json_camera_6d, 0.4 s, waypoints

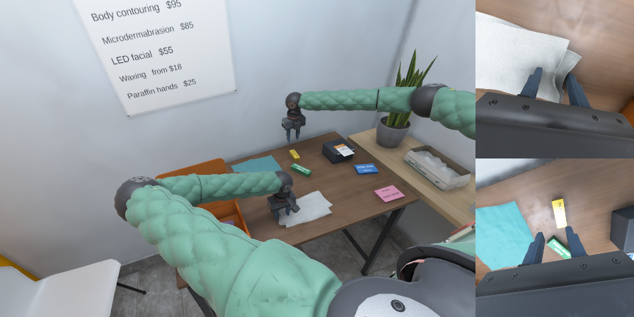R 296 -113 1207, 11 77 63, 96 -24 12, 39. L 193 246 988, 14 76 64, -95 29 -14, 45. Base. Camera 856, -12 -76 -64
{"right": {"position": [0.296, -0.113, 1.207], "rotation": [-0.247, -0.595, 0.765, 0.962, -0.244, 0.121], "gripper": 0.039}, "left": {"position": [0.193, 0.246, 0.988], "rotation": [0.294, 0.587, -0.755, -0.946, 0.292, -0.141], "gripper": 0.045}, "base": [0.000, 0.000, 0.000]}

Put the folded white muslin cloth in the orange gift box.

{"right": {"position": [0.296, -0.113, 1.207], "rotation": [-0.247, -0.595, 0.765, 0.962, -0.243, 0.121], "gripper": 0.039}, "left": {"position": [0.193, 0.250, 0.991], "rotation": [0.294, 0.587, -0.754, -0.946, 0.292, -0.142], "gripper": 0.045}, "base": [0.000, 0.000, 0.000]}
